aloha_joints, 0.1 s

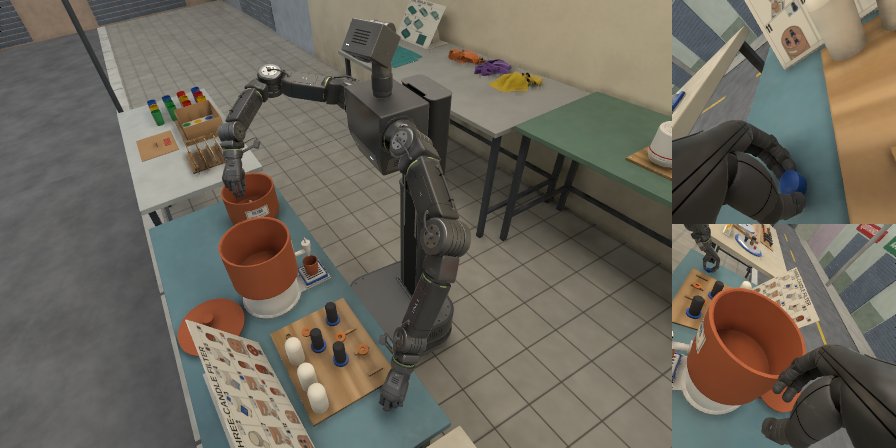R joints 105 40 -111 94 113 -42 -19, 554 -90 1069, 0 0 -100, 45 89 0, 24, tips 13 21 105, 20 57 105, 5 58 105, -9 34 55, -19 34 49. L joints 43 74 -105 65 -6 -11 131, 369 622 736, 0 0 -100, -81 -58 0, 20, tips 13 -22 104, 20 -55 105, 5 -56 105, -8 -34 55, -18 -33 49. Torso joints 784. Base. Camera 589 1078 1858, -22 -72 -66, -92 38 -11
[0.757, 1.296, -1.834, 1.137, -0.109, -0.191, 2.279, 0.25, 0.013, -0.022, 0.104, 0.020, -0.055, 0.105, 0.005, -0.056, 0.105, -0.008, -0.034, 0.055, -0.018, -0.033, 0.049, 1.837, 0.701, -1.940, 1.641, 1.968, -0.738, -0.332, 0.29, 0.013, 0.021, 0.105, 0.020, 0.057, 0.105, 0.005, 0.058, 0.105, -0.009, 0.034, 0.055, -0.019, 0.034, 0.049, 0.784, 0.000, 0.000, 0.000]

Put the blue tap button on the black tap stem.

[0.757, 1.296, -1.834, 1.136, -0.109, -0.191, 2.280, 0.04, 0.014, -0.034, 0.101, 0.019, -0.050, 0.103, 0.005, -0.051, 0.103, -0.008, -0.034, 0.052, -0.017, -0.033, 0.047, 1.837, 0.701, -1.940, 1.641, 1.968, -0.738, -0.332, 0.29, 0.013, 0.021, 0.105, 0.020, 0.058, 0.105, 0.005, 0.057, 0.105, -0.009, 0.034, 0.056, -0.018, 0.034, 0.049, 0.784, 0.000, 0.000, -0.001]
